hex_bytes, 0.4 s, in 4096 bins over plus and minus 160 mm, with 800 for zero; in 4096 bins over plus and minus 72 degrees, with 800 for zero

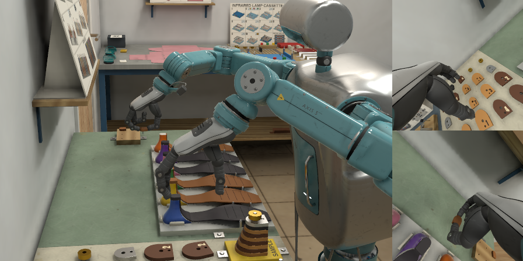R -150 500 1455, 0 100 0, -99 0 -16, 10, tips 17 29 106, 18 64 108, 7 44 65. L 1 394 836, 0 100 0, 99 0 12, 80, tips 15 1 125, 24 -94 125, 7 -94 125. Base. Camera 602, 1 32 95, 100 -2 0

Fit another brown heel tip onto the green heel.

D086B0806801802815FFF8008008008008008008008008008008008008008008002AA800800800800800800800800800800800800
